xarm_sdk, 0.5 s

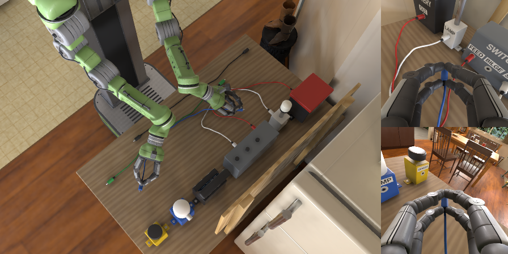R 595 -343 103, 42 -81 -42, -77 -56 32, 0, tips 18 -5 145, 18 4 145, -18 9 146, -18 -9 146. L 613 144 85, 59 51 -62, 72 -69 11, 0, tips 18 7 146, 18 -7 146, -18 -10 147, -18 10 147. Base. Camera 982 -426 1469, -29 25 -92, 68 74 -2
right.set_servo_cartesian([595.5, -342.7, 103.4, 142.8, -58.4, -21.0])
right.set_gripper_position(0)
right.move_thumb(18.2, -4.8, 145.0)
right.move_index(18.4, 4.2, 145.1)
right.move_middle(-18.4, 9.0, 146.4)
right.move_ring(-18.4, -8.7, 146.5)
left.set_servo_cartesian([613.2, 144.2, 84.9, 169.6, -50.9, 54.2])
left.set_gripper_position(0)
left.move_thumb(18.1, 6.6, 145.8)
left.move_index(18.4, -6.6, 145.7)
left.move_middle(-18.4, -10.0, 146.8)
left.move_ring(-18.4, 9.9, 146.5)
base.move(0.0, 0.0, 0.0)

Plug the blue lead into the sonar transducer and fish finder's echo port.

right.set_servo_cartesian([621.1, -375.2, 104.1, 128.5, -52.5, 7.7])
right.move_thumb(18.3, 24.8, 124.2)
right.move_index(18.4, -37.4, 110.4)
right.move_middle(-18.4, -35.9, 110.4)
right.move_ring(-18.4, 36.2, 110.5)
left.set_servo_cartesian([632.9, 26.5, 87.8, 163.8, -50.5, 41.9])
left.move_thumb(18.1, 4.9, 145.0)
left.move_index(18.4, -3.5, 144.3)
left.move_middle(-18.4, -4.5, 144.8)
left.move_ring(-18.4, 4.8, 144.6)
